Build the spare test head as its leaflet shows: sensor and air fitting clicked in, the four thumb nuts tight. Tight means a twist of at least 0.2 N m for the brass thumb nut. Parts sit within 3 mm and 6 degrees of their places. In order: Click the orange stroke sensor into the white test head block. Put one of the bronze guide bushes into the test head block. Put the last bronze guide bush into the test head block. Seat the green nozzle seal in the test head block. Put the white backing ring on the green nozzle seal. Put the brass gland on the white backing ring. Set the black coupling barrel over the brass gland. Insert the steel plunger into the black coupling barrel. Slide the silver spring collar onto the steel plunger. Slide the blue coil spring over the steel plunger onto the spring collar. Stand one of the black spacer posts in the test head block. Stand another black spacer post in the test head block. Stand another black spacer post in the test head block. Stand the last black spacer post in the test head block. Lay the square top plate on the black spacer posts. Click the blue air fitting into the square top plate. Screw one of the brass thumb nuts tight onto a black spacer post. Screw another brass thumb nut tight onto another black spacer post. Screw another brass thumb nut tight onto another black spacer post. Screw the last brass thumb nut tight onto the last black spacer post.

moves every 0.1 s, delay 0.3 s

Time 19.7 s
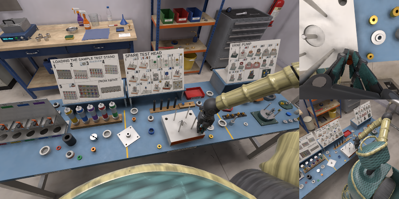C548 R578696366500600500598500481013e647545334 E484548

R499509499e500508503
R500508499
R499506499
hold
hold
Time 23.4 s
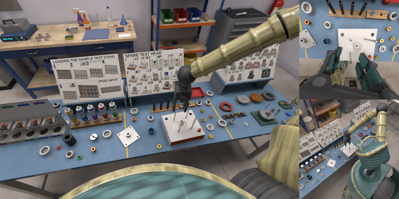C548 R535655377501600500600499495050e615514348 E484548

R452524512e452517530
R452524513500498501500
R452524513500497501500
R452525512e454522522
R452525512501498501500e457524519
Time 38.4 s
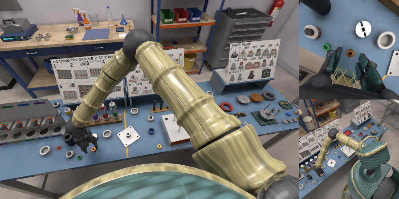C548 R410700337500600500592500540049e490558366 E484548

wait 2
R500509501500500500494
R501518502
R501520501
R501517501e497515500
R501511500
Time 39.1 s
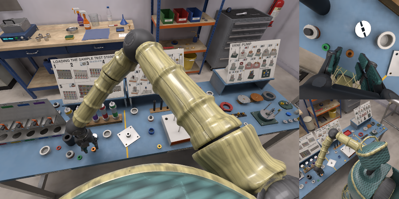C548 R410703338500600500592500540044e489560366 E484548

R500506500
R500503500
R500502500
R500501500
R500500500500500500471
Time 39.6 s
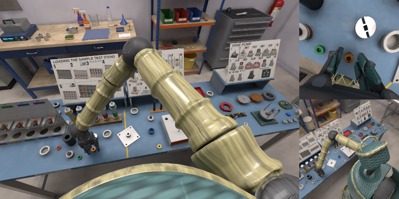C548 R410710338500600499592501540043e488565366 E484548

hold
hold
hold
hold
hold
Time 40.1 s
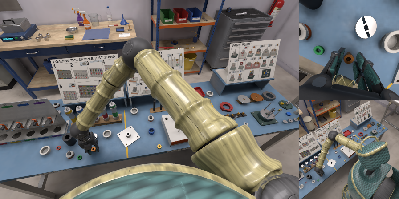C548 R410710338500600500592500540024e488565366 E484548

R500488500
R502474501500502500500e508479502
R510463504500503500500e517470505
R520460508500504499500e525465507
R530463513500505499500e532467509
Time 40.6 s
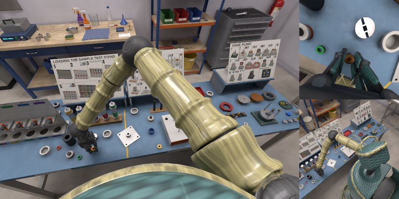C548 R411705338499600500592501539023e489560366 E484548

R538472516500505500500e537472510
R544481519499504500500e542477511
R546487520499503499500e542482510
R547492521500503499500e541485509
R548495521500503499500e542487508
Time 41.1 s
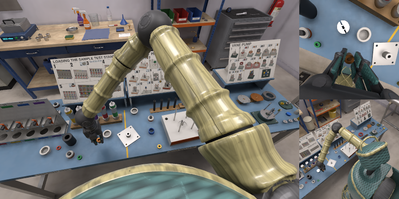C548 R428688346499600500595501532023e507543371 E484548

R547496520500503500500e541488506
R548496520500504500500e543491505
R548496520500504499500e544491504
R547497520500503499500e542491502
R547497520500503499500e542491500
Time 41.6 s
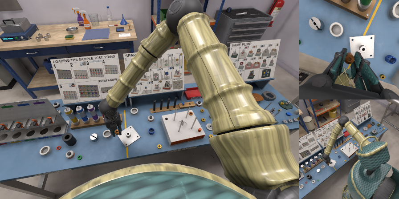C548 R454684357499600500597501526023e531536375 E484548

R547496521500503499500e544492499
R548496520500504499500e544492497
R548496520500504500500e544493495
R547496520500503500500e545494494
R547496520500503499500e544496493
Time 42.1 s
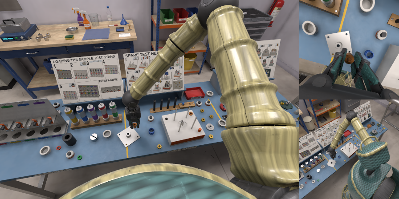C548 R480683369500600500598500519023e555532375 E484548

R547496521500503499500e543496491
R547497521500504499500e543497489
R547497520500504499500e542498488
R547498519500503500500e541499487
R543503518500503500500e534503489
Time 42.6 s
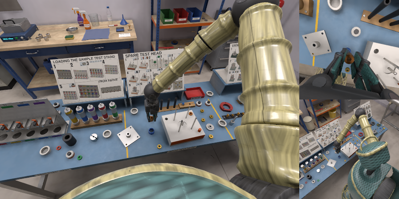C548 R506681380500600500599500513023e581530371 E484548

R536510515501503499500e525508493
R522515510501503499500
R508517504
R501514501
R499509499
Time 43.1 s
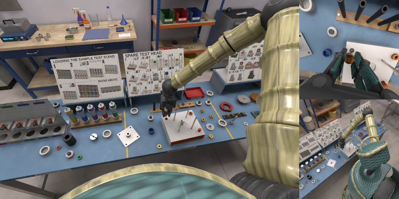C548 R526684389500600500600500507023e597532366 E484548

R499505499
R500503500
R500503500
hold
R499501500
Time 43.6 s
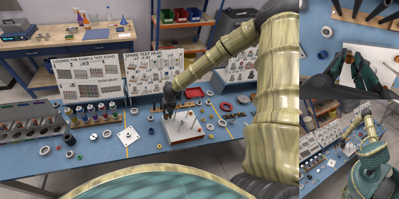C548 R527690389500600500600500507023e595535368 E484548

hold
hold
R500499499
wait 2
R500505500
R500510500
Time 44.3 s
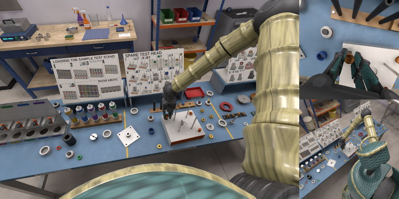C548 R527690389500600500600500507023e594536368 E484548

R499511500e498509504
R499508500
hold
hold
hold
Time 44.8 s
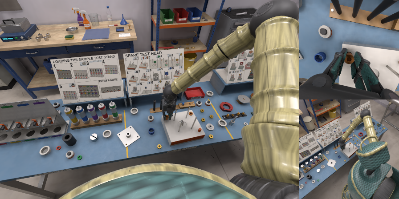C548 R527695389500600500600500507023e593539370 E484548

hold
R500504500
R500508500
R500510499
R499509499
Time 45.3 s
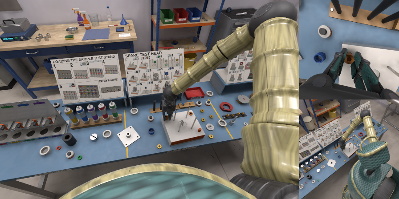C548 R527696389500600500600500507023e593540370 E484548

hold
hold
R500501499500500500514
R500501499500500500510
hold
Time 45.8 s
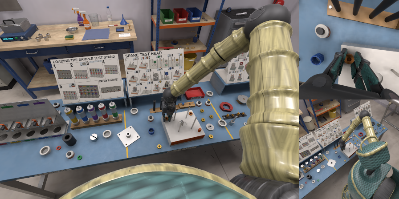C548 R527699390500600500600500507023e591542371 E484548

hold
hold
hold
R498490499500498499500
R493480497500495499517e503486495
R478478491500491500500e494487498
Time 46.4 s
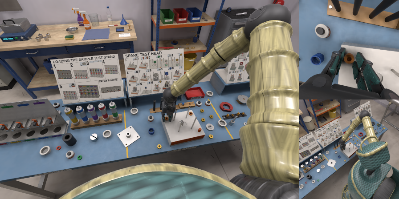C548 R527699389500600500600500507033e592542371 E484548

R463484484500489500500e476490505
R454492480500489500500e462495510
R451498479500489500500e459499511
R453501478499489500500e458503510
R453501478500489500500e457504509
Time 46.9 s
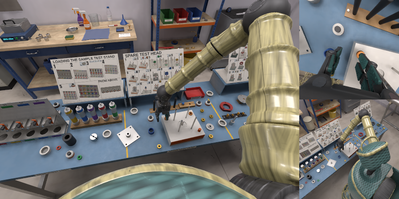C548 R513691383500600500597500523050e583536372 E484548

R452501478500489500500e457504508
R452502478500489501500e457505506
R452502479500489501500e457505504
R453501478500489500500e457506503
R453501478500489500500e456505501
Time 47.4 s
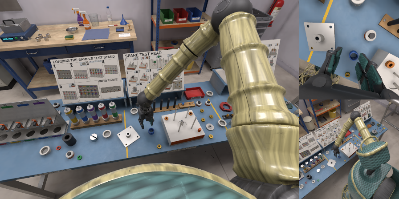C548 R487692371501600500590499543050e558538377 E484548

R452501478500489501500e458508500
R452501478500489501500e458508498
R453501479500489500500e459508497
R453501478499489500500
R452501478500489501500
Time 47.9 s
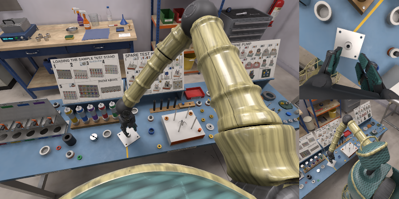C548 R461692359500600501579499561050e534541377 E484548

R453501478500489501500e461510493
R452501478500489500500e464513493
R453502479500489500500e463512491
R453502479500489501500e462512489
R453501478500489501500e464511488
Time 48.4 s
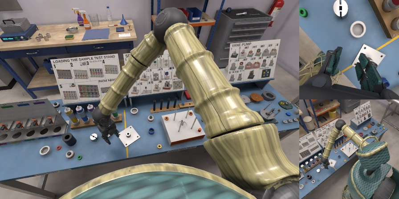C548 R435693347501600500565499576050e512547374 E484548

R453501478500489500500e464514487
R453501478500489500500e465515486
R453502478500490501500e464516484
R454506479500490501500e465518483
R457510480500489501500e467521483
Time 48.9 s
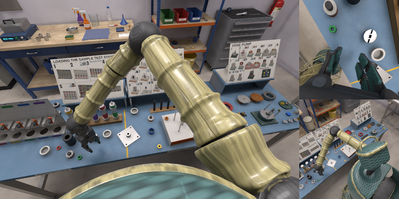C548 R409694335501600500547500588050e491555367 E484548

R470516486501490501500e476521487
R484520492501491501500e485520492
R494517497e492516496
R499511500
R500507501500500500500
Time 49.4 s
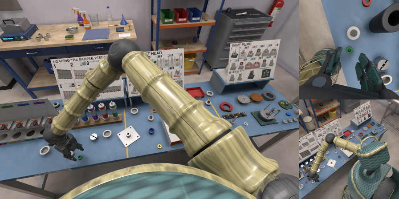C548 R390701326501600500529500596050e476566359 E484548

R500504500
hold
hold
hold
R501509501500500500493
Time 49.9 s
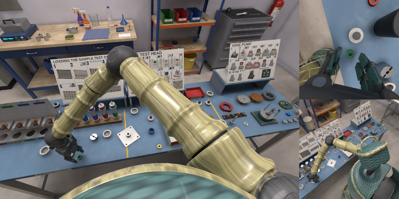C548 R390705326501600500528500596050e475569358 E484548

R501518502e505521504
R501520502
R501516502e507522504
R501510501e505517503
R501507500
R500505499
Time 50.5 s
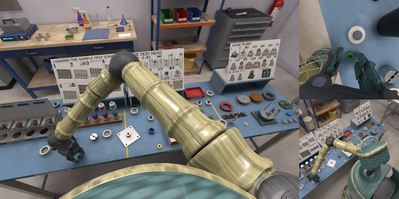C548 R390711327501600500528500596043e477578359 E484548

hold
R500501500
R500500500500500500472
hold
R500500500
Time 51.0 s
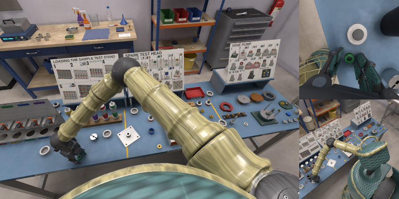C548 R390714327501600500528500596043e477580360 E484548

hold
hold
hold
R501487500
R502473501
R509461503
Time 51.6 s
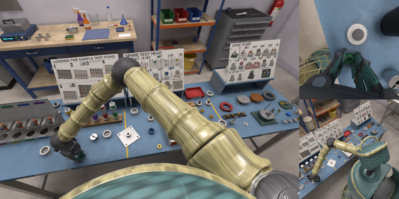C548 R390715327501600500528500596024e477580360 E484548

R518456505e524466514
R527457508e532466517
R535463511e536467517
R540469513e538470516
R543474513e541471515
